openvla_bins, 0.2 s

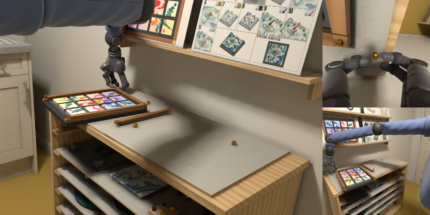R -212 -90 1667, -1 82 57, -69 -42 59, 19, tips 0 -22 158, 15 20 160, -15 20 160. Base. Camera 493, 7 -94 -33

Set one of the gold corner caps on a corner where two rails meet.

127 130 129 128 128 128 33 128 128 128 128 128 128 128 128 128 128 128 128
